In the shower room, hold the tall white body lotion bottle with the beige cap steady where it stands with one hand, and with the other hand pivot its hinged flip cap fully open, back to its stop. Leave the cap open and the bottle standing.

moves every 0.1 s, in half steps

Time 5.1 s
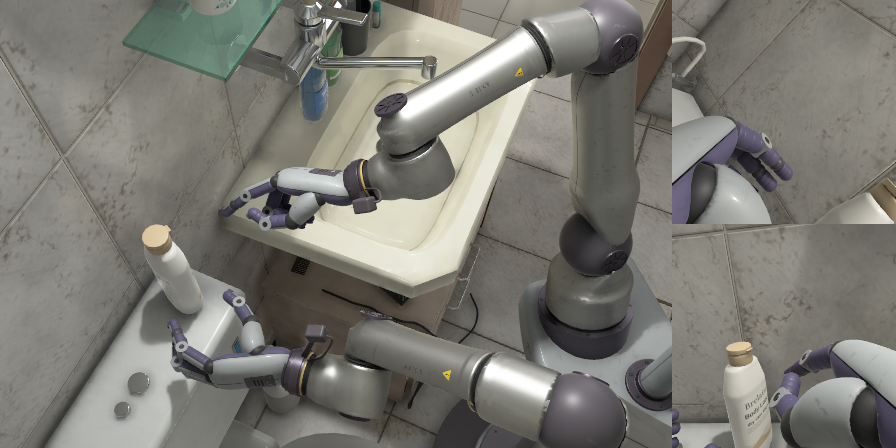C560 R473720370449573455423483561000t536586604i529624633m506528583r489525577 L449732347444514582583500556071t517492637i526405638m505405638r484404634

R476506489 L475514535500502500500
R468506488 L469516544
R462508487500502500500 L464516550500502500500
R463506488 L466512554m500501500
R466504489 L468510550r500503500
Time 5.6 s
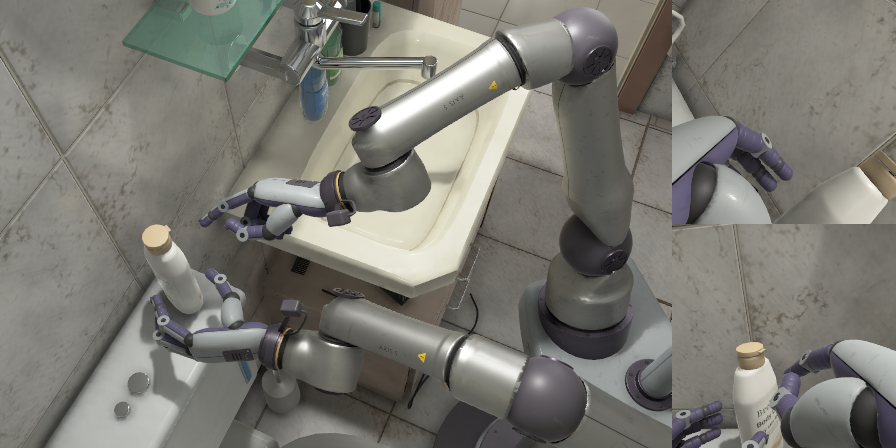C560 R464722366448573456423484562000t536586604i529624633m505528583r489525577 L440736359446514583584500555071t517492637i526405638m506405638r484404634

R473502492498502501500 L474508541t500491500i500504500m500503500r501506500
R478500493 L479506530t500498500i500502500r500502500
R487498494500500500500 L487502520t500494500i499506500m500508500r501506500
R493498497 L493500512t500492500i499510500m500512500r501510500
R497500499 Lt500490500i499511500m500512500r501512500
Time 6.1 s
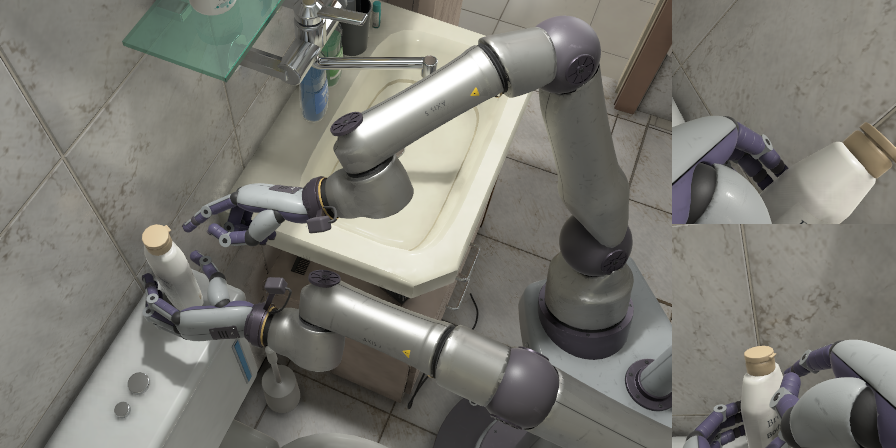C560 R459722365448573456424484563000t536586604i529624633m505528583r489525577 L436737367446514583584500555060t517487637i526410638m506411638r485410634

Lt500490500i499512500m500512500r501512500
Lt500491500i499506500m500499500r500505500
Lt500497499i500503499m500501499r500501500
Lt501481495i499510497m500505497r500503499
Lt502467490i499519495m500512497r500505499
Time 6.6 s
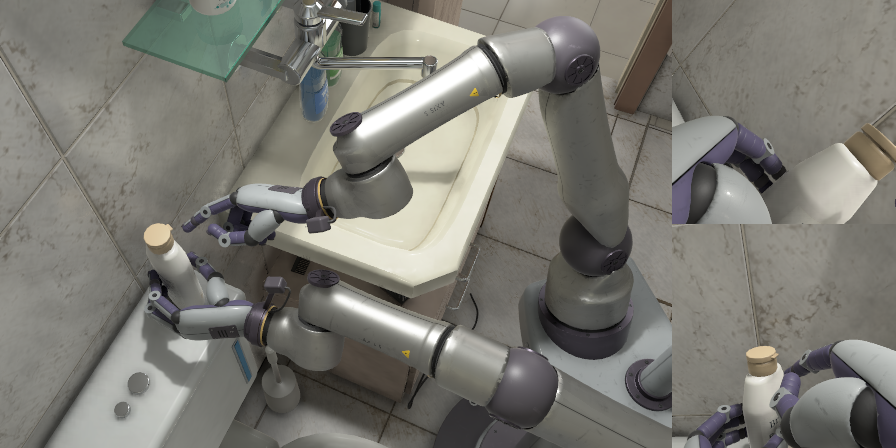C560 R459722365448573456424484563000t536586604i529624633m506528583r489525577 L435737367446514583584500555044t517480637i525419638m506419638r486420634

Lt503462488i498522494m500512497r500506499
Lt503462487i498523493m500513496
Lt503462487m500513496
Lr500506498
R493500497 Li498523494
R487498494
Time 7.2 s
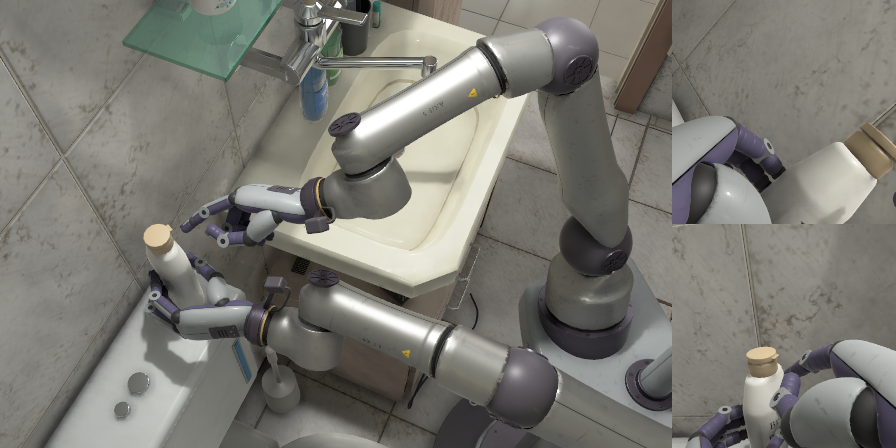C560 R458722364448573456424484563000t536586604i529624633m505528583r489525577 L435737367446514583584500555041t517478637i525420638m506420638r486421634

R482494490
R482490490
R486490493
R491486497
R496484498 Lt502463488
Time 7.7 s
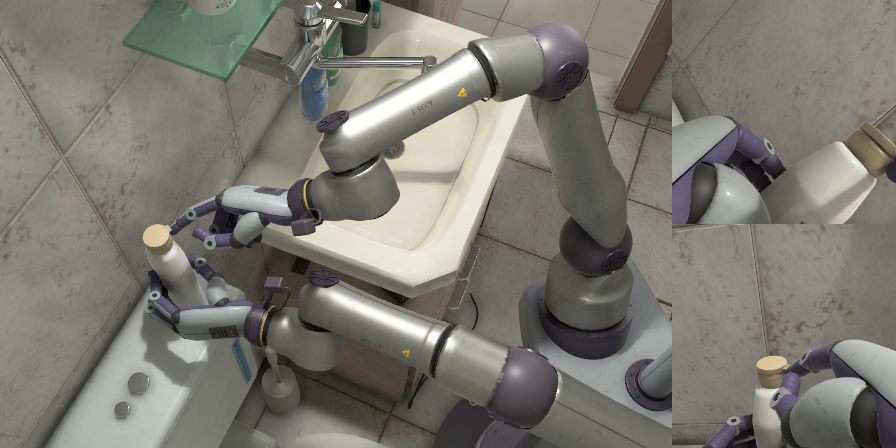C560 R455719362448573456424484563000t536586604i529624633m505528583r489525577 L435737367446514583584500555041t517477637i525420638m506420638r486421634

R495480496
R493476493
R487474487
R480476484 Lt502464488i498522494m500512496r500505499
R475478480
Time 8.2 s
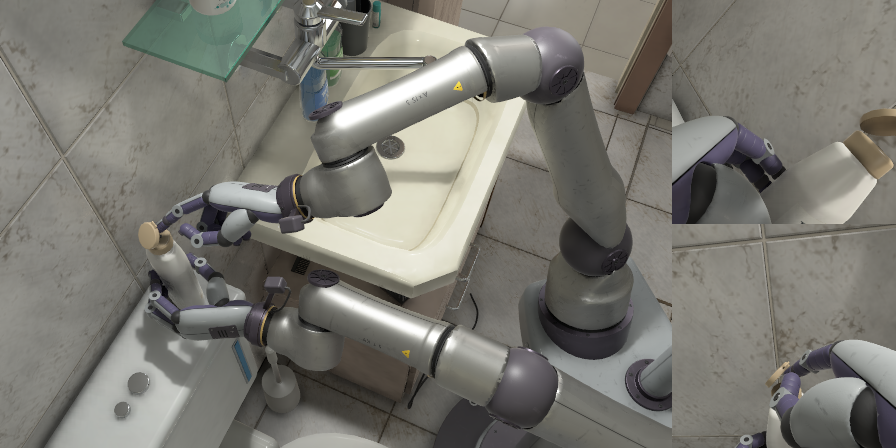C560 R452713360448573456424484563000t536586604i529624633m506528583r489525577 L435737367446514583584500555041t517478637i525420638m506420638r486421634

R473484477
R471490474
R472500475
R474506479
R479510483
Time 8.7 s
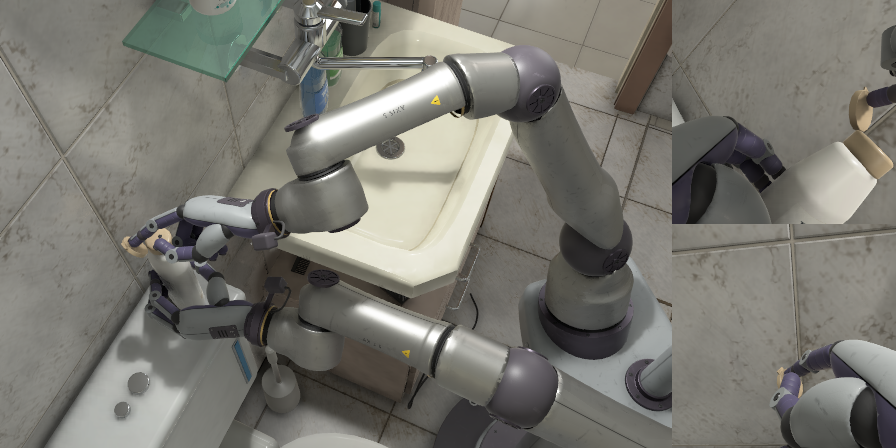C560 R444712353448573456424484562000t536586604i529624633m505528583r489525577 L435737367446514583584500555041t517478637i525420638m506420638r486421634

R485512488
R490510492
R494506494
R498502497
hold
hold
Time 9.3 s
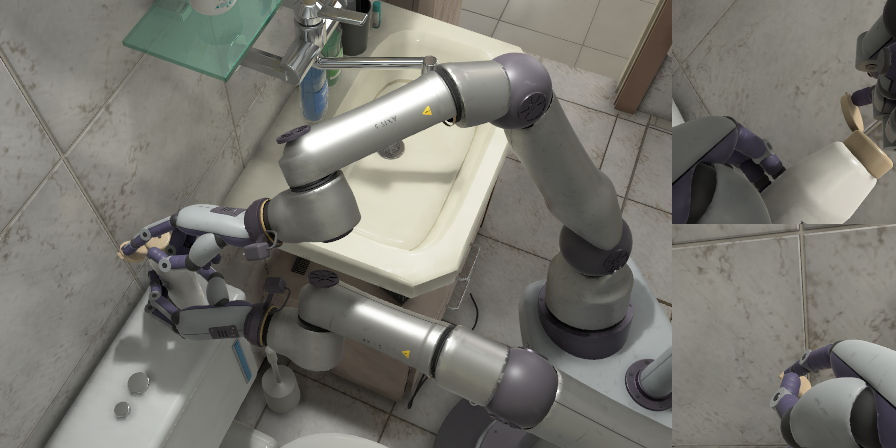C560 R442714351448573456424484563000t536586604i529624633m506528583r489525577 L435737367446514583584500555041t517478637i525420638m505420638r486421634

R506496501
R513488506 Lt501473493i499517496m500509497r500504499
R523476509 Lt500491498i500506499m500503499r500501500
R531468511 Lt500501500i500499500m500499500r500499500
R535464513 Li500498500m500498500r500498500
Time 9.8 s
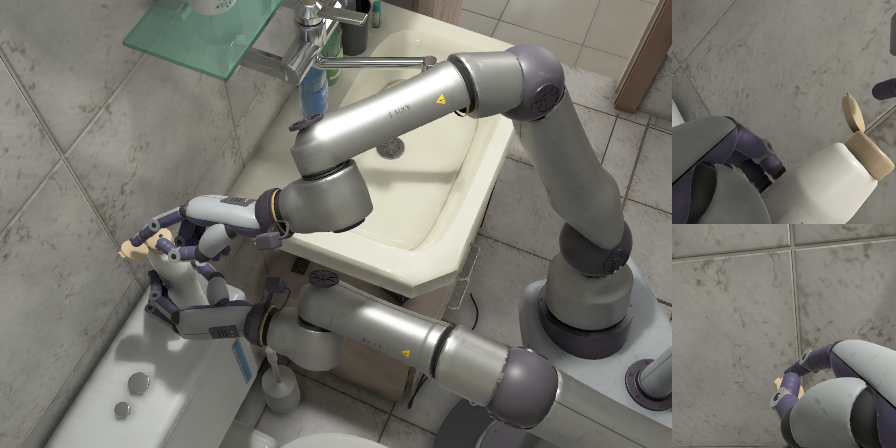C560 R446710352448573456424484563000t536586604i529624633m506528583r489525577 L435737367446514583584500555042t517479637i525420638m506420638r486421634

R537464512 Lt500501500i500498500m500498500r500498500
R538464511 Lt500501500i500498500m500497500r500497500
R539462512 Lt500505500i500495500m500495500r500495500
R539460512 L503500493t500511500i501490500m500490500r499490500
R538462511 L509498485t500512500i501488500m500488500r499487500
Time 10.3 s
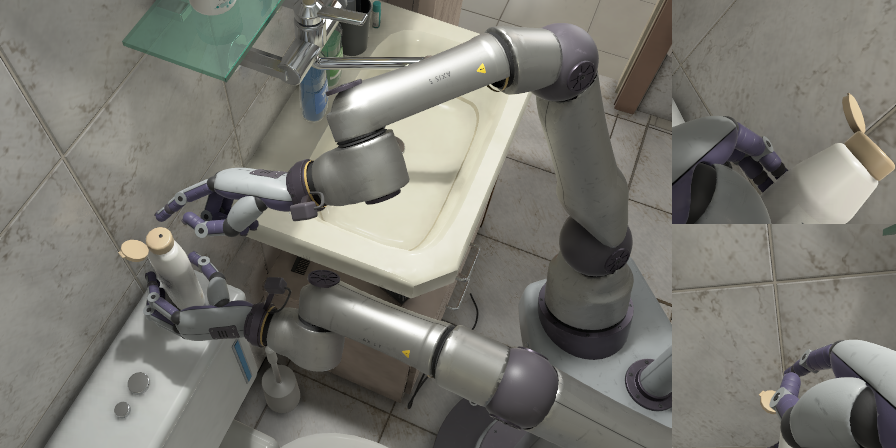C560 R457698356448573456424483563000t536586604i529624633m506528583r489525577 L436737367446514583584500555056t517485637i526413638m506413638r485414634

R535462510 L517494472t500508500i501492500m500492500
R534464511 L527492458t500499500i500499500m500499500r500498500
R533466510 L538490441t500503500i500497500m500497500r500496500
R527470508 L545488430m500496500
R523474506 L549488425i500496500m500496500
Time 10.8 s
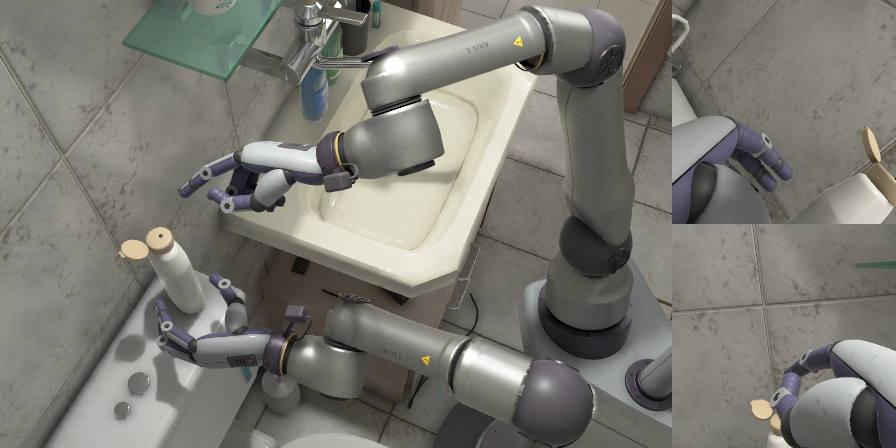C560 R466689359448573456424483562000t536586604i529624633m506528583r489525577 L444735353445514583583500555074t517494637i527404638m506403638r484403634

R522476507 L548488428
R515482505 L541490435
R511488502 L532492450
R507492503 L520496468
R504496502 L512496482
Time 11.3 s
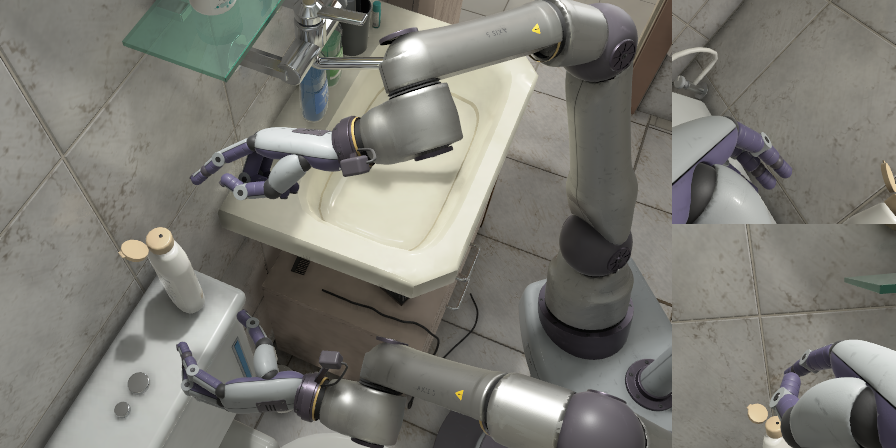C560 R470684360448573456424483562000t536586604i529624633m505528583r489525577 L454732338445514583583500555077t517495637i527402638m505402638r484402634

L504500492
L501500497
R500500500
hold
hold
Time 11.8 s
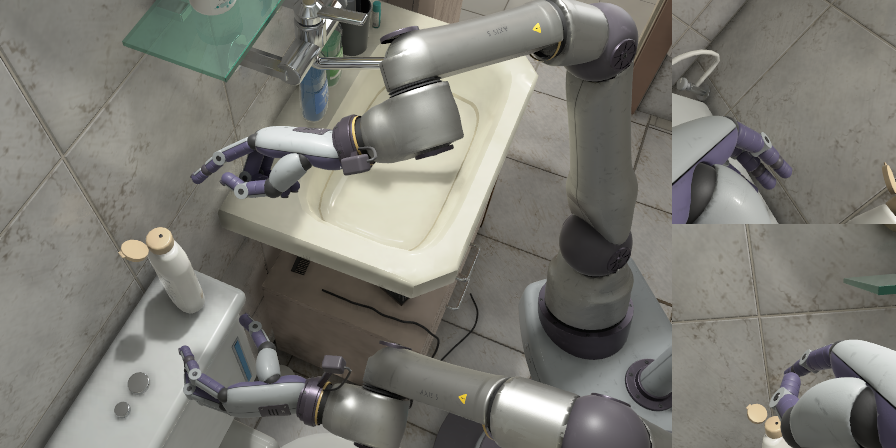C560 R470684360448573456424484562000t536586604i529624633m506528583r489525577 L455732337446514583584500555077t517495637i527402638m505402638r484402634

hold
hold
hold
hold
hold
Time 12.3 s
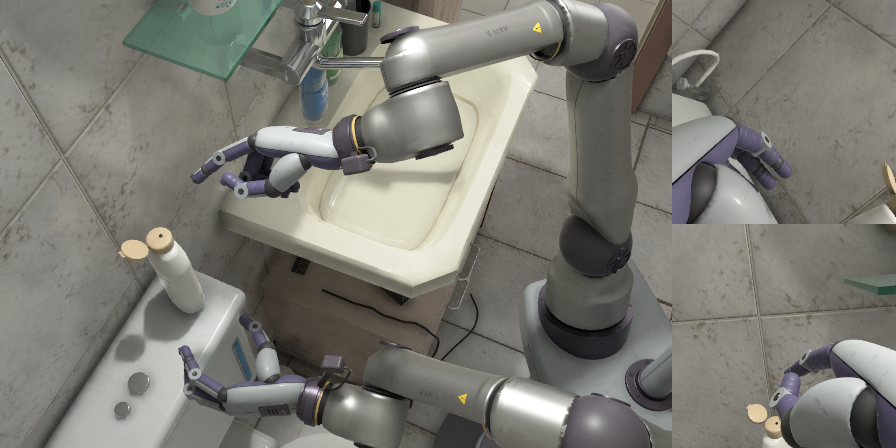C560 R470684360448573456424484562000t536586604i529624633m506528583r489525577 L455732337446514583584500555077t517495637i527402638m505402638r484402634

done
